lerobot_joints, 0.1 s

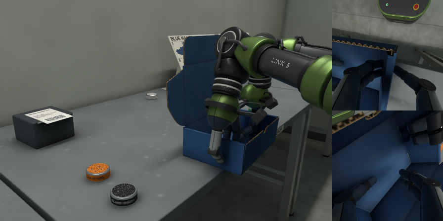R joints -11 10 88 -5 -101 -52, 548 -80 35, 27 49 -83, 38 74 56, 48, tips 0 -32 144, 12 33 146, -12 33 147. L joints -25 13 85 -26 -110 -68, 501 49 34, 3 -21 -98, -7 97 -21, 18, tips 0 19 142, 12 -16 143, -12 -16 143. Torso joints 628. Base. Camera 238 573 317, 61 -73 -30, -77 -64 1
{"right_j1.pos": -10.9, "right_j2.pos": 9.9, "right_j3.pos": 88.3, "right_j4.pos": -5.3, "right_j5.pos": -101.5, "right_j6.pos": -52.2, "right_grip.pos": 38, "right_thumb_x.pos": 0.0, "right_thumb_y.pos": -32.3, "right_thumb_z.pos": 144.5, "right_index_x.pos": 11.5, "right_index_y.pos": 33.0, "right_index_z.pos": 146.1, "right_middle_x.pos": -11.5, "right_middle_y.pos": 33.5, "right_middle_z.pos": 146.6, "left_j1.pos": -24.7, "left_j2.pos": 12.9, "left_j3.pos": 85.4, "left_j4.pos": -26.0, "left_j5.pos": -110.3, "left_j6.pos": -67.5, "left_grip.pos": 14, "left_thumb_x.pos": 0.0, "left_thumb_y.pos": 19.3, "left_thumb_z.pos": 142.3, "left_index_x.pos": 11.5, "left_index_y.pos": -15.5, "left_index_z.pos": 143.2, "left_middle_x.pos": -11.5, "left_middle_y.pos": -16.2, "left_middle_z.pos": 143.3, "t1.pos": 628.5, "forward.pos": 0.0, "left.pos": 0.0, "turn_left.pos": 0.0}

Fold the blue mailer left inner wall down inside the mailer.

{"right_j1.pos": -10.5, "right_j2.pos": 9.4, "right_j3.pos": 86.7, "right_j4.pos": -4.7, "right_j5.pos": -99.7, "right_j6.pos": -52.4, "right_grip.pos": 64, "right_thumb_x.pos": 0.0, "right_thumb_y.pos": -65.0, "right_thumb_z.pos": 143.9, "right_index_x.pos": 11.5, "right_index_y.pos": 32.9, "right_index_z.pos": 146.1, "right_middle_x.pos": -11.5, "right_middle_y.pos": 33.4, "right_middle_z.pos": 146.7, "left_j1.pos": -24.2, "left_j2.pos": 12.9, "left_j3.pos": 83.7, "left_j4.pos": -26.1, "left_j5.pos": -109.1, "left_j6.pos": -67.4, "left_grip.pos": 3, "left_thumb_x.pos": 0.0, "left_thumb_y.pos": -2.8, "left_thumb_z.pos": 132.2, "left_index_x.pos": 11.5, "left_index_y.pos": -0.7, "left_index_z.pos": 138.8, "left_middle_x.pos": -11.5, "left_middle_y.pos": 0.3, "left_middle_z.pos": 137.5, "t1.pos": 626.5, "forward.pos": -0.1, "left.pos": 0.1, "turn_left.pos": 0.0}
